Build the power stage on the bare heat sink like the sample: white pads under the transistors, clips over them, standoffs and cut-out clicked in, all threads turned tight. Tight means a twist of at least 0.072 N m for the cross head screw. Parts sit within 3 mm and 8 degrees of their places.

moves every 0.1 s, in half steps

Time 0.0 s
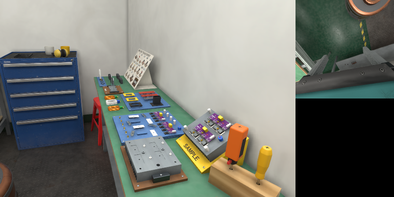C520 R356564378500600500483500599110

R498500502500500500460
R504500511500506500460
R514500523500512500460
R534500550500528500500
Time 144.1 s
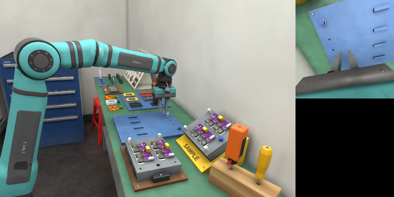C520 R523611497499600499405499469020

R559526609
R537532569
R517532533
R504522508
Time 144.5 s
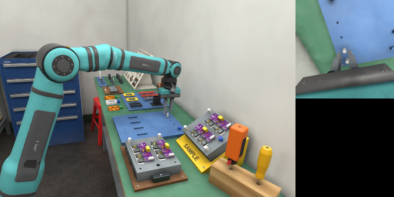C520 R529617509499600499405499469020

hold
hold
hold
hold
R498516499
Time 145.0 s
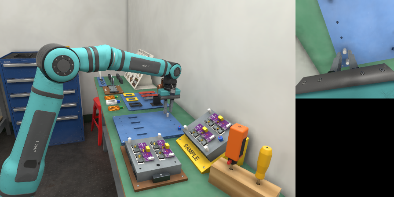C520 R529618509500600500405500469020

R498534499
R498538499
R498524499
hold
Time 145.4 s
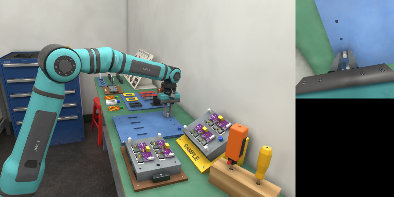C520 R529623509500600500405500469020

R496500499501500498480
hold
hold
R498498499
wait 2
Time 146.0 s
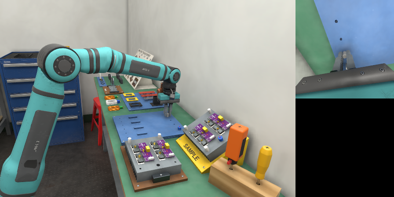C520 R529624509500600500405500469011

R498480499
R498464493
R496454461
R494458420
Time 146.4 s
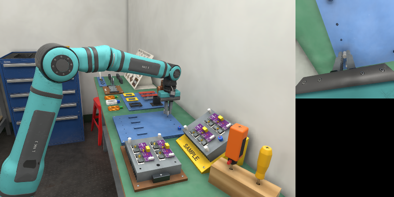C520 R529619506500600500405500469011

R494466376
R492472348
R494476332
R493478327
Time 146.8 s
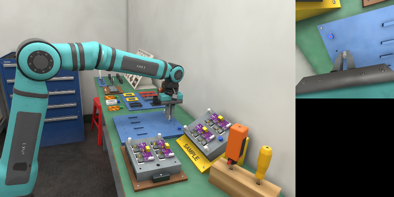C520 R529614480500600501405501469011

R494480325
R494480325
R494478325
R493478325
